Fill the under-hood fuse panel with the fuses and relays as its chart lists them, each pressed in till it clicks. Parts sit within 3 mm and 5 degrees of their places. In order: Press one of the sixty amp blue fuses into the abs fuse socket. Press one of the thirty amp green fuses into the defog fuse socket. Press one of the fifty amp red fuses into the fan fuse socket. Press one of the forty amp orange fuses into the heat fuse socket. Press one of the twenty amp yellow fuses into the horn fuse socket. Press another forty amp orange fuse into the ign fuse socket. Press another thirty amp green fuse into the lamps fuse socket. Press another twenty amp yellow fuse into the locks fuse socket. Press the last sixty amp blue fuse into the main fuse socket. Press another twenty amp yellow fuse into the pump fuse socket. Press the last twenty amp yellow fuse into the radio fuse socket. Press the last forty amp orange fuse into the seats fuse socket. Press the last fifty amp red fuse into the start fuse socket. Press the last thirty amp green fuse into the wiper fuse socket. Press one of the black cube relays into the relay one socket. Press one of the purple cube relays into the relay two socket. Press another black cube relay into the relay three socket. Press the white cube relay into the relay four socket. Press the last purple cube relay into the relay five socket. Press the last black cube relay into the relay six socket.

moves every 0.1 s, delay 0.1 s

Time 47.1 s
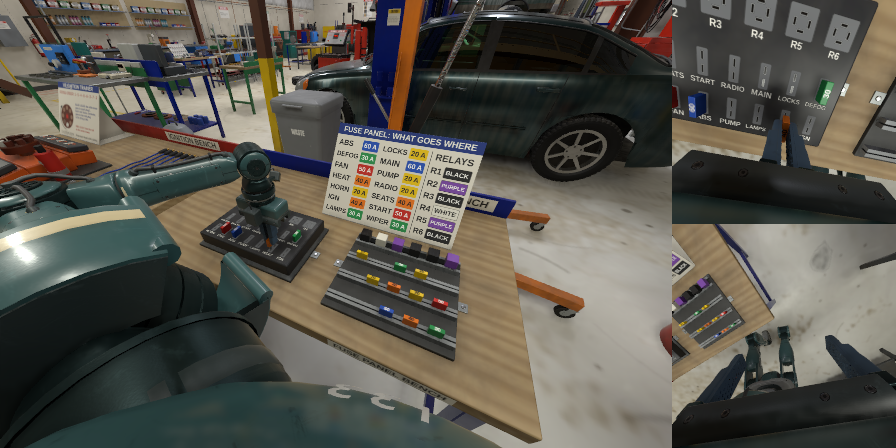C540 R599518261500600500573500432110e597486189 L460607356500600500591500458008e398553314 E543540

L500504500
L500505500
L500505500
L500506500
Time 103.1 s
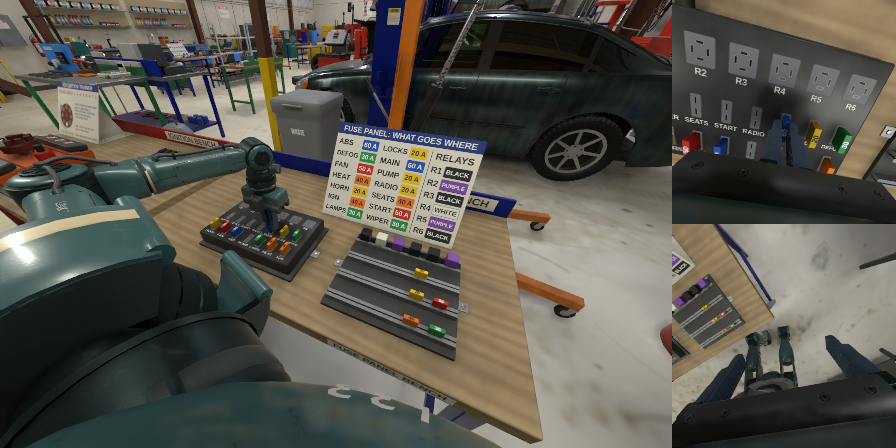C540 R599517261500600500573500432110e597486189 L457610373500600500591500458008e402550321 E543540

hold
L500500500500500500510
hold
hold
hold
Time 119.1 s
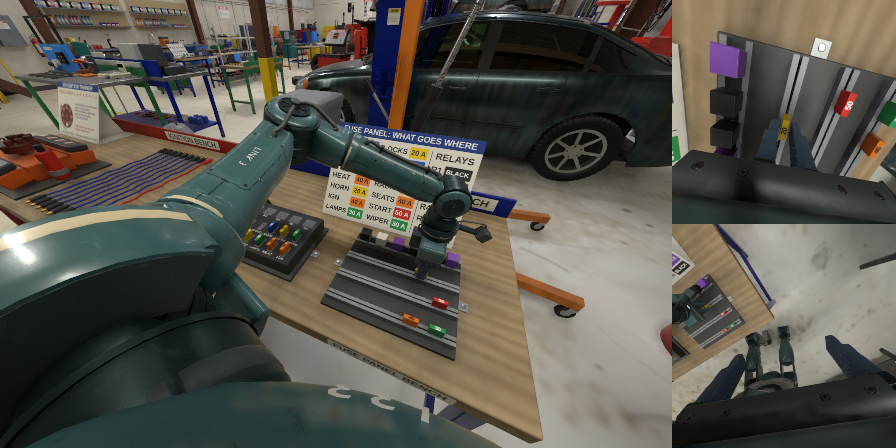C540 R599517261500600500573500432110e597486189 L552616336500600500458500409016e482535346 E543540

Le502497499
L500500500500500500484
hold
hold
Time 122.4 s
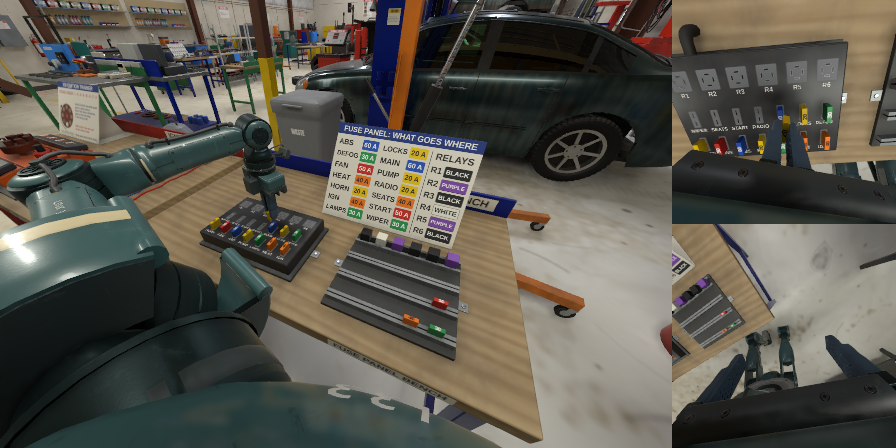C540 R599518261500600500573500432110e597486189 L454599374500600500578500437008e402551320 E543540

L478510509500483501500e496506494
L487513505500485501500
L495513502501489500500
L498513500501493500500
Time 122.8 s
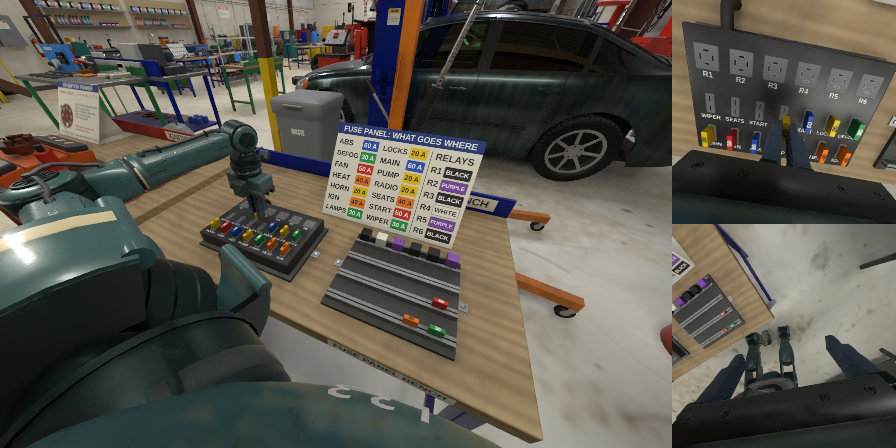C540 R599518261500600500573500432110e597486189 L447603377500600500590500455008e401552318 E543540

L500510500
L501507500
hold
hold
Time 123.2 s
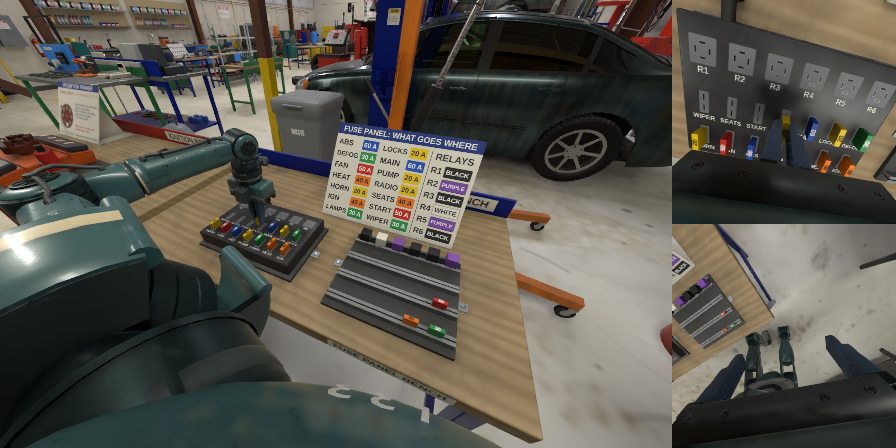C540 R599518261500600500573500432110e597486189 L448607377500600500591500458008e401552318 E543540

hold
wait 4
L500502500
L500504500
L500505500
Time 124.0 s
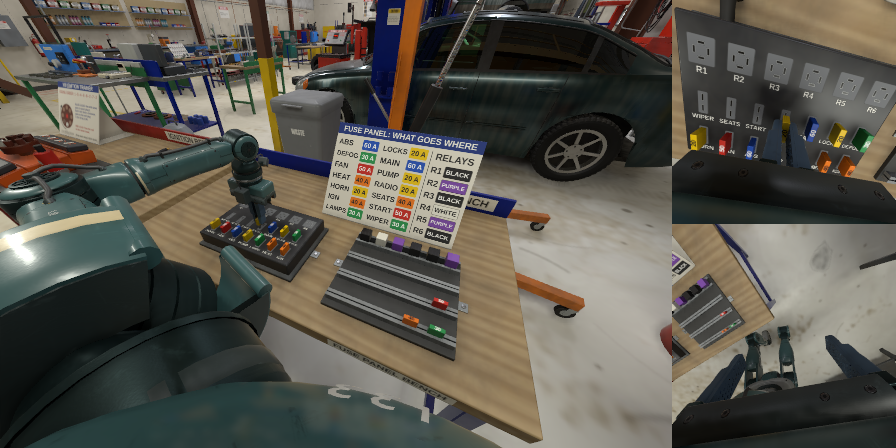C540 R599518261500600500573500432110e597486189 L448607377500600500591500458008e401552318 E543540

L500504500
L500505500
L500506500
L500507500
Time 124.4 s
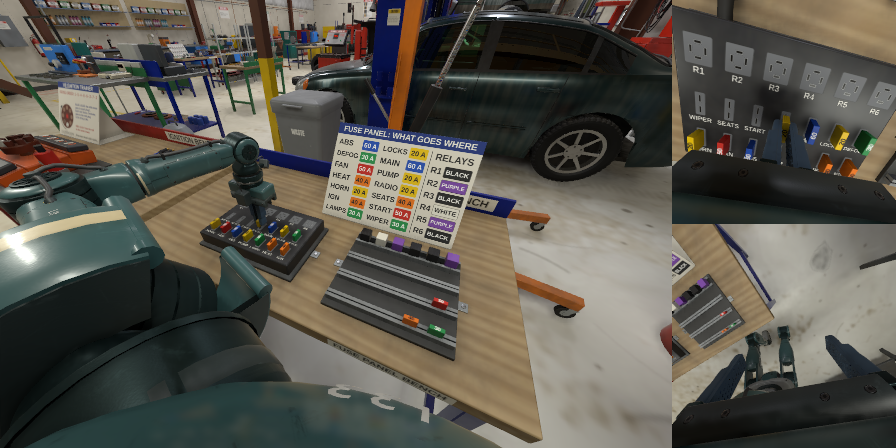C540 R599518261500600500573500432110e597486189 L448609377500600501591500458008e401552319 E543540

L500508500
L500509500
L499510500
hold
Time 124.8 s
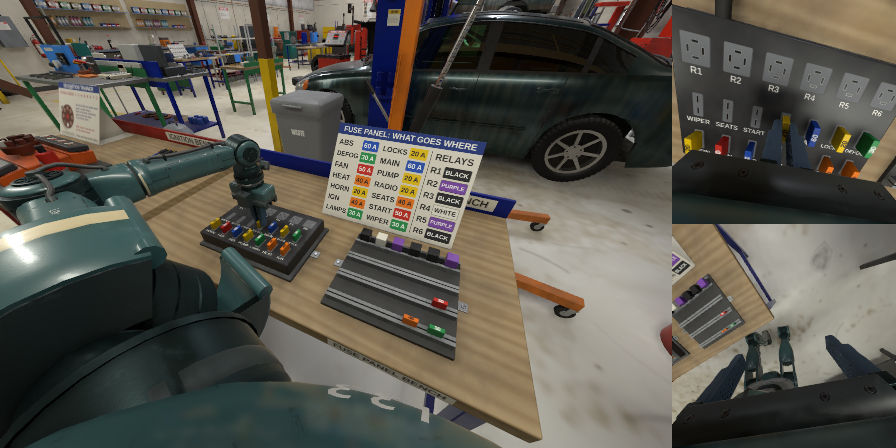C540 R599518261500600500573500432110e597486189 L448610378500600501591501458008e401552319 E543540

L500505500
L500501500
L500499500
L500498500
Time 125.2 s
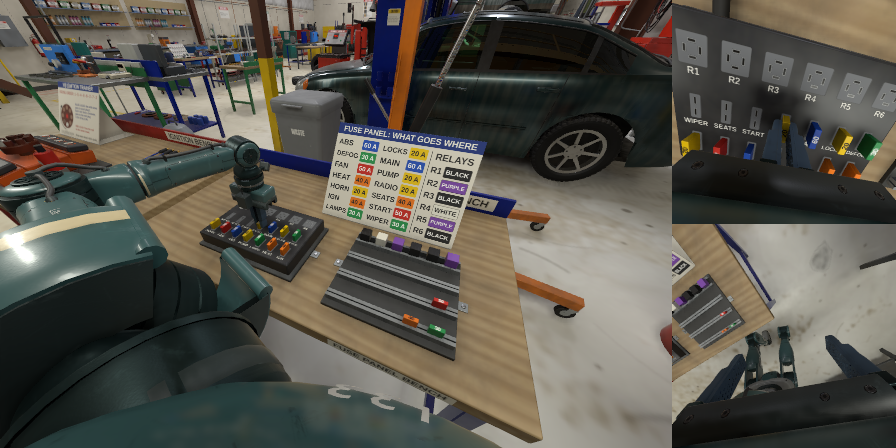C540 R599518261500600500573500432110e597486189 L448610377500600500591500458008e401552318 E543540

hold
hold
L500500500
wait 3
L500500500500500500510
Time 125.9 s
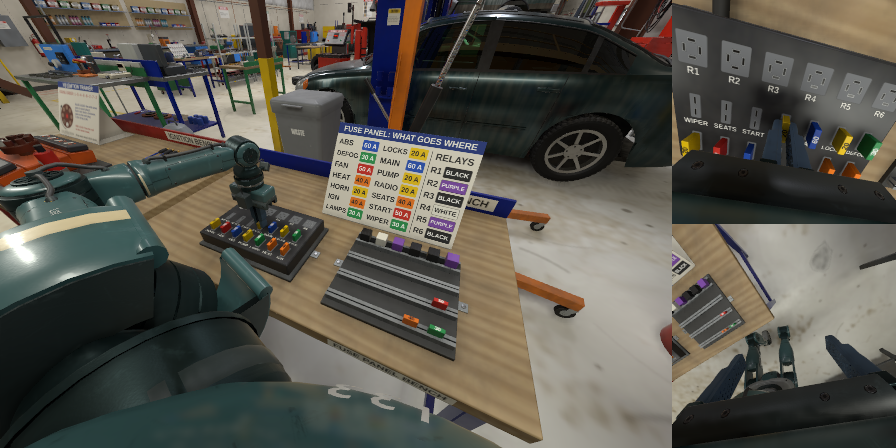C540 R599518261500600500573500432110e597486189 L448610377500600500591500458008e401552318 E543540

hold
hold
hold
L500498500
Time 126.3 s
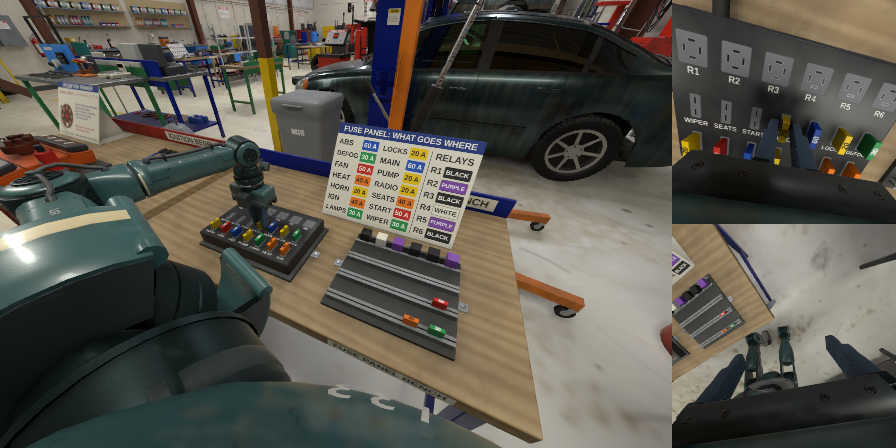C540 R599518261500600500573500432110e597486189 L448610377500600500591500458018e401552318 E543540

L500494500
L500490499
L500487499500501500500
L502485498500504500500
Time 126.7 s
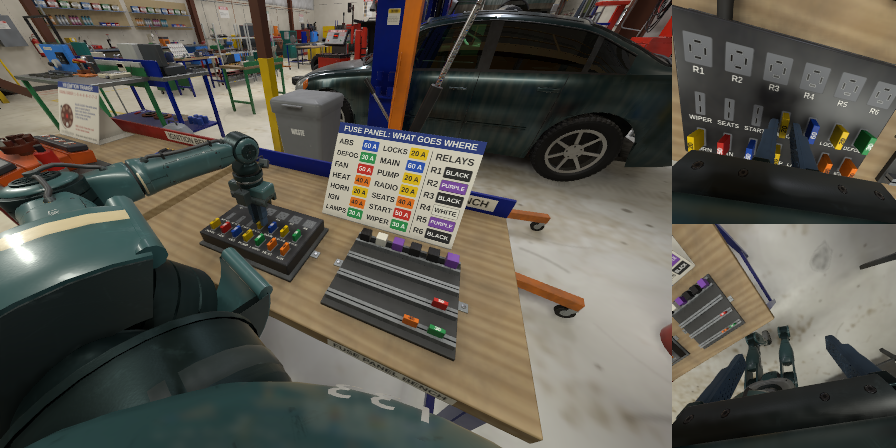C540 R599518261500600500573500432110e597486189 L448607377500600500590500457018e401552318 E543540

L507486495500510500500
L515489490500515500504
L524494482499518500500
L534498475499519500500
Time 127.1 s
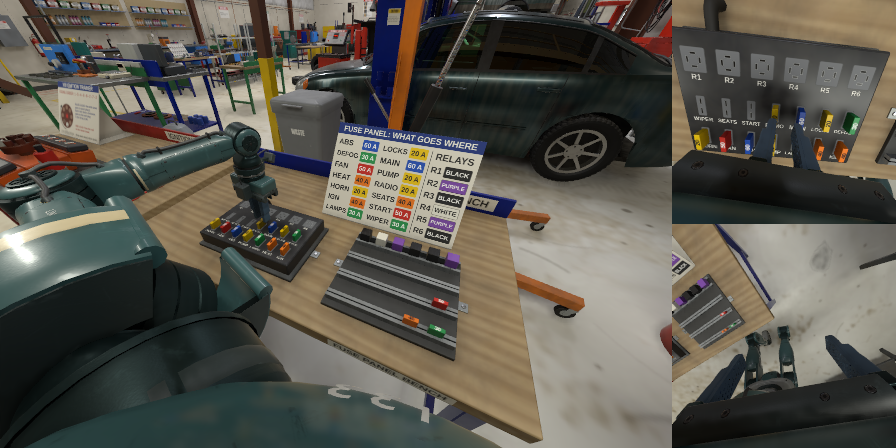C540 R599518261500600500573500432110e597486189 L454602373500600500580500441022e401551319 E543540

L541500470500518500500
L545500466500518500500
L546500465500518499500
L547500464499519499500
